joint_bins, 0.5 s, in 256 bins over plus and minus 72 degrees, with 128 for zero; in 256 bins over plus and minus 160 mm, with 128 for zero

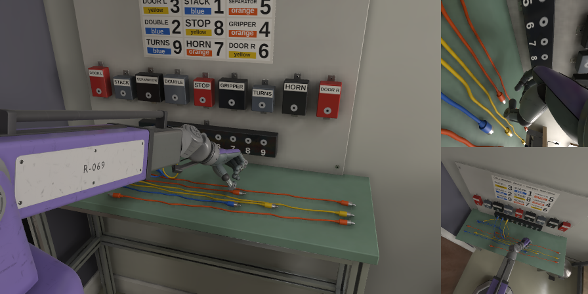R joints -11 72 115 -47 -36 14, 742 33 835, 16 -58 -80, 97 26 1, 7, tips 18 29 104, 18 66 105, 6 36 87, -8 31 78, -18 32 71. Torso joints 692. Base. Camera -33 -403 1367, 76 49 -42, 54 -84 -1

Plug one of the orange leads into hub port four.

128 125 133 129 127 127 19 128 128 128 128 128 128 128 128 128 128 128 128 128 128 128 128 128 128 128
